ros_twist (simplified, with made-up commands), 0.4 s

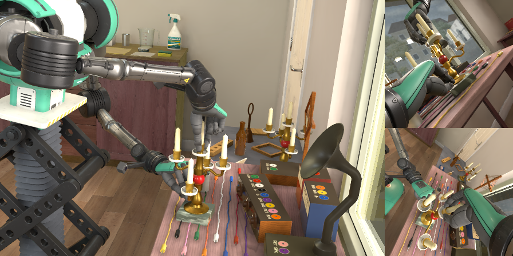R 479 -112 272, 0 -2 -100, 12 99 -1, 13, tips 15 33 124, 24 61 125, 6 61 125, -10 40 62, -21 39 56. L 450 -78 106, 63 -44 -64, -53 36 -77, 0, tips 15 -44 123, 23 -50 125, 6 -50 126, -10 -42 58, -21 -41 52. Base. Camera 657 -1238 703, -17 93 -32, 98 20 6

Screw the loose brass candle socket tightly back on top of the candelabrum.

right_twist: {linear: {x: -0.004, y: 0.000, z: -0.002}, angular: {x: 0.01, y: 0.00, z: -1.45}}
right_gripper: {position: 0.000}
right_thumb: {thumb_x: 0.000, thumb_y: 0.000, thumb_z: 0.000}
right_index: {index_x: 0.000, index_y: 0.000, index_z: 0.000}
right_middle: {middle_x: 0.000, middle_y: 0.000, middle_z: 0.000}
right_ring: {ring_x: 0.000, ring_y: 0.003, ring_z: -0.008}
right_little: {little_x: -0.001, little_y: 0.000, little_z: -0.006}
left_twist: {linear: {x: 0.000, y: 0.000, z: 0.000}, angular: {x: 0.00, y: 0.00, z: 0.00}}
left_gripper: {position: 0.000}
left_thumb: {thumb_x: 0.000, thumb_y: 0.000, thumb_z: 0.000}
left_index: {index_x: 0.003, index_y: -0.001, index_z: 0.001}
left_middle: {middle_x: 0.000, middle_y: 0.000, middle_z: 0.000}
left_ring: {ring_x: 0.000, ring_y: 0.001, ring_z: 0.003}
left_little: {little_x: 0.000, little_y: 0.000, little_z: 0.000}
cmd_vel: {linear: {x: 0.000, y: 0.000}, angular: {z: 0.000}}
